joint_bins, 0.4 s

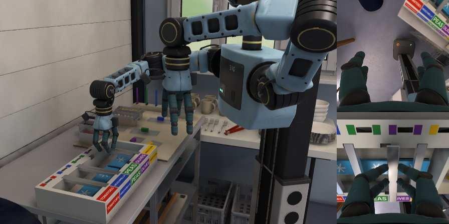R joints 83 32 -94 82 -95 82 -10, 528 -143 111, -1 0 -100, -50 -87 1, 15, tips 18 -15 130, 19 16 130, -19 16 130, -19 -16 130. L joints -10 131 33 127 -48 80 -41, 347 222 338, 0 0 -100, 0 -100 0, 112, tips 19 66 131, 19 -66 131, -19 -66 131, -19 66 131. Torso joints 784. Base. Camera 521 981 619, -19 -93 -32, -98 19 1

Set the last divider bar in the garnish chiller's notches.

125 122 127 120 126 125 127 2 128 128 128 128 128 128 128 128 128 128 128 128 128 128 128 128 128 128 128 255 128 128 128 128 128 128 128 128 128 128 128 128 128 128 128 128
